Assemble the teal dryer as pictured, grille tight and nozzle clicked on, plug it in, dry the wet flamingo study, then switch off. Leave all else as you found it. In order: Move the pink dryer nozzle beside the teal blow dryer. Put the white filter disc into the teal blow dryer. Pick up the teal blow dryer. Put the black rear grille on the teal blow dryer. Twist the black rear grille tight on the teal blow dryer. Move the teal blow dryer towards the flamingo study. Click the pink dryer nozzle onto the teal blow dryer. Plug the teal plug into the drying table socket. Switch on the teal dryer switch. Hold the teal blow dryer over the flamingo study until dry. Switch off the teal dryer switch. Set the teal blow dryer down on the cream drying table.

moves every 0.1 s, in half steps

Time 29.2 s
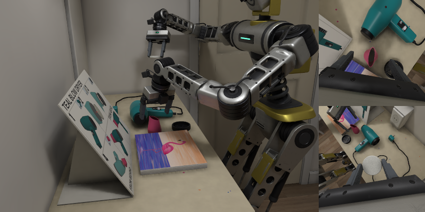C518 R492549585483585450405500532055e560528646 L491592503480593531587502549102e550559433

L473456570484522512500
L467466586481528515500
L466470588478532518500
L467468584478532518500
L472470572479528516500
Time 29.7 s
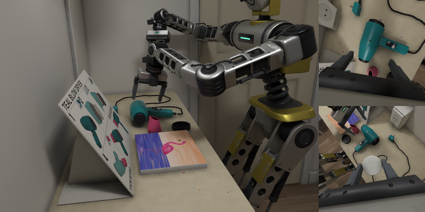C518 R492549585483585451405500532055e560528646 L482583525473594520595522522102e537548454

L478476553485522513500
R500500500 L487484532489514509500
L495494514
hold
hold
hold
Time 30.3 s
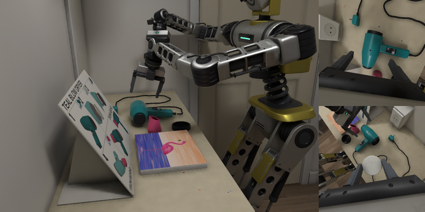C518 R492549585483585450405500532055e560528646 L480580531470594516595529513102e535542463

hold
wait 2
L493526490
L484554482
L477574484
L477578492
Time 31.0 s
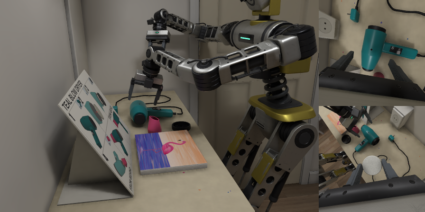C518 R492549585483585450405500532055e560528646 L477590528470594516595528513102e536546462

L479574502500502500500
L479564508
L483554509
L488542508501500501500
L492522503
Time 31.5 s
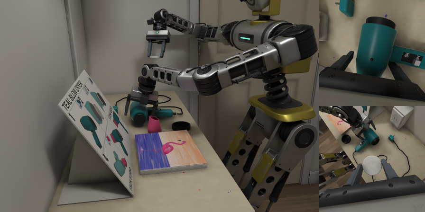C518 R492549585483585450405500532055e560528646 L472606530470594516595528512102e538552468

hold
L497506500
hold
L497506500500500503460
L497506500500500503460
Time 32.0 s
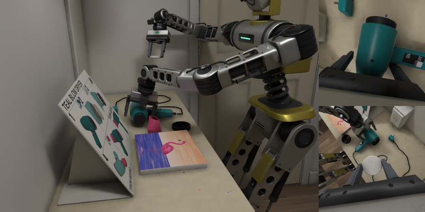C518 R492549585483585450405500532055e560528646 L472606530471594517595528512090e538552469

L497504500500498503460
L500502500500498500490
L500502500500500500490
L500502500500500500490
L500496500
L500472500e498496496
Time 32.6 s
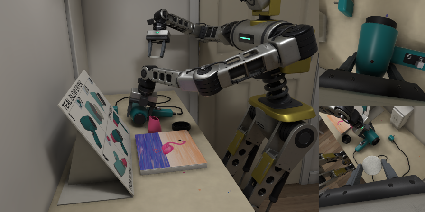C518 R492549585483585450405500532055e560528646 L472607530470594516595528512077e538552469

L503442500503500500500
L514424505513500501500
L526428507523498502500
L532450510531498502500
R500500497499498499500 L537470513535498500500
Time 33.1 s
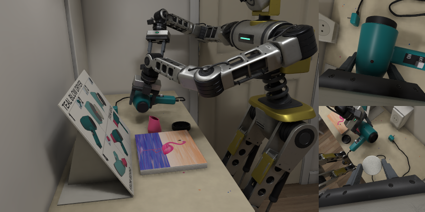C518 R492549585483585450405500532055e560528646 L476592531469590529595528517077e538551459

R499494480490498496500 L540480512535498500500
R498486458480496492500 L540480512537498501500
R498478431467494489500 L539480511537500501500
R498472411457490485500 L540482510537500501500
R496468404452490481500 L542480511537498501500
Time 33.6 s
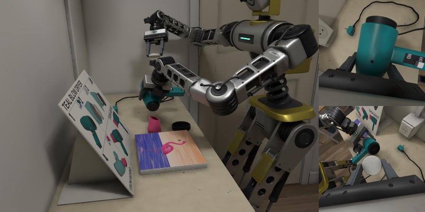C518 R491544572493573432404515526055e552534642 L487587534467576557594521526077e546562446

R496468404452490481500 L540480512537498501500
R499480412461492486500 L539478511537498501500
R501498422473496491500 L539478508537500501500
R501514433487498496500 L534480507531500502500
R503522446 L527486506524498500500
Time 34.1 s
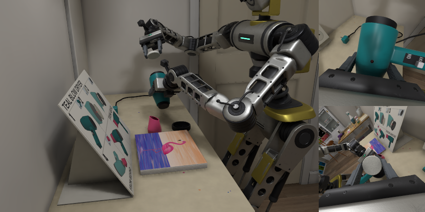C518 R491541549505549413406531513055e543544633 L497582537465553577593513533077e557572439

R502516469 L516490504514498499500
hold
R500502500
hold
hold
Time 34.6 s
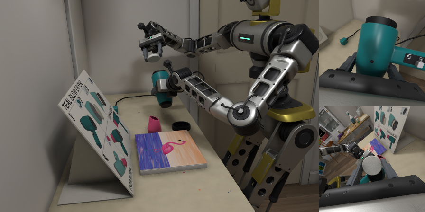C518 R491544545505549413406531513055e542546632 L499581537464549579593511535077e560574438

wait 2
L500498500
R506512505
R513534512
R521550519
R523558519
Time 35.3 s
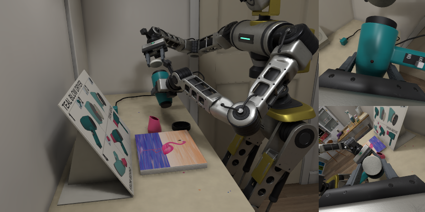C518 R494551548504549413406531513055e546547635 L499581537464549580593511535077e560574438

R520552510
R514538497
R508524488
R504516487
R502510491e500500500
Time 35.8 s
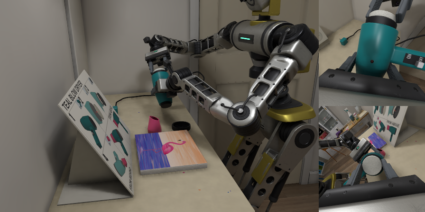C518 R497560547505549413406531513055e551548637 L499581537464549579593511535077e560574438

Re497494500
hold
hold
hold
R500500500500500500517
hold
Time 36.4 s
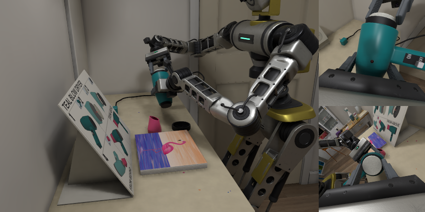C518 R497560547505550413406531513070e551547637 L499581537464549579593511535077e560574438

hold
hold
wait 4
R500500500500500500524
hold
hold
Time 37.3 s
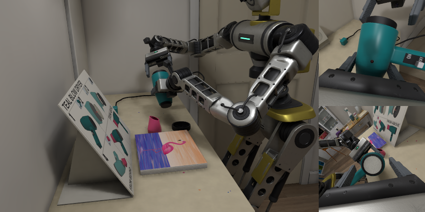C518 R497560547505550413406531513096e551547637 L499581537464549579593511535077e560574438

hold
R501490514
R499476540
R504484555500494503500
R515512552498484509500
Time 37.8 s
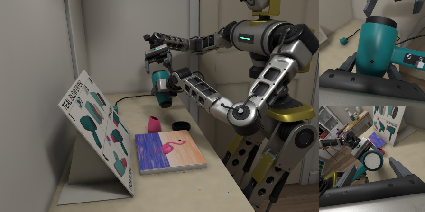C518 R497557554506550413405530511096e553544640 L499581537464549580593511535077e560574438

R527546527498478514500 L502496491506500503500
R536574493497474519500 L509488476512496505500
R539582457497478519500 L517482458519492509500
R537576433495484514500 L520476445525490512500
R532566421495488514500 L523476440526490513500
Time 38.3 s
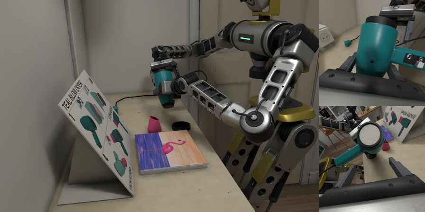C518 R506574550515548414402516492096e556551639 L502578529457536583590513541077e569577430

R532562415495490514500 L523474440526488513500
R532560415496492513500 L522474441526488513500
R530560417496492513500 L523474440528488514500
R526554424495494512500 L519476444523490513500
R524546435496494510500 L517480455520492510500
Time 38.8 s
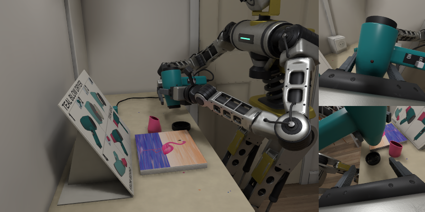C518 R513590527517546413402504483096e553566628 L507571513446511583584513553077e588576417

R515532457496496507500 L510486471513496507500
R506514481 L504494487506498503500
hold
hold
hold
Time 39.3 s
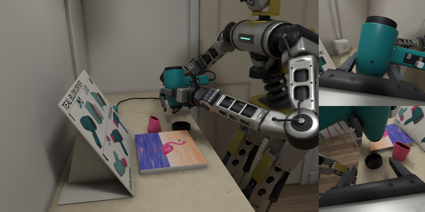C518 R516594522517545412402500481096e553569625 L509570509444505582582513555077e591573413

hold
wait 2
R502518480501500501500
R505538462
R508544453
R508542456
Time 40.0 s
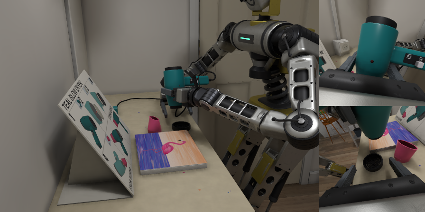C518 R516601515517545413402500481096e552574620 L509570509444505582582513555077e591573413

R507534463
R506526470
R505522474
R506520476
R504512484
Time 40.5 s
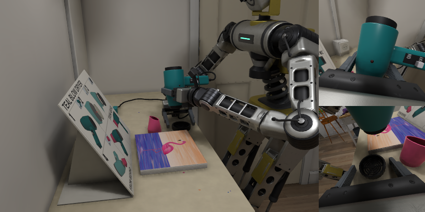C518 R518608507517545412402500481096e551578613 L509570509444505583582513555077e591573413

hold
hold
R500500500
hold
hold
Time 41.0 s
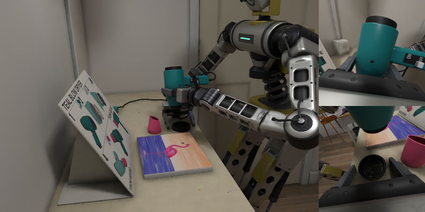C518 R518609506517546413402500481096e551579613 L509570509444505583582513555077e590573413

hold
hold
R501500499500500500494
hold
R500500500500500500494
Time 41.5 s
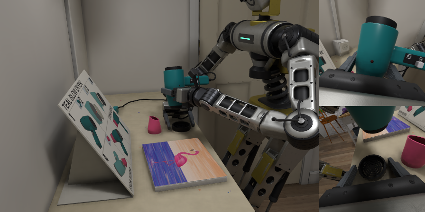C518 R518609506517546413402500481090e551579613 L509570509444505583582513555077e591573413

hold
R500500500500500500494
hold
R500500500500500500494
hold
